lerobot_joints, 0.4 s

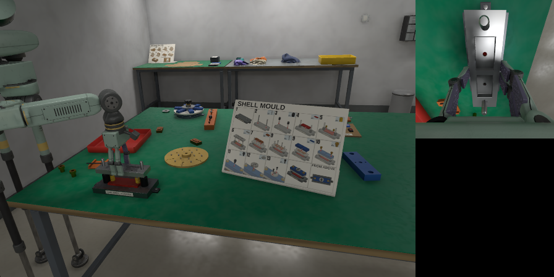R joints 67 98 -86 106 -81 91 41, 696 -109 94, -1 1 -100, -2 -100 -1, 58. Torso joints 608. Base. Camera 1216 -896 552, -22 90 -38, 97 22 -5
{"j1.pos": 67.0, "j2.pos": 97.5, "j3.pos": -86.2, "j4.pos": 106.4, "j5.pos": -81.1, "j6.pos": 91.4, "j7.pos": 40.7, "grip.pos": 48, "t1.pos": 607.8, "forward.pos": 0.0, "left.pos": 0.0, "turn_left.pos": 0.0}

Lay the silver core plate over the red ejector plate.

{"j1.pos": 66.9, "j2.pos": 96.2, "j3.pos": -88.1, "j4.pos": 106.9, "j5.pos": -83.0, "j6.pos": 89.9, "j7.pos": 41.0, "grip.pos": 40, "t1.pos": 608.0, "forward.pos": 0.0, "left.pos": -0.1, "turn_left.pos": 0.0}
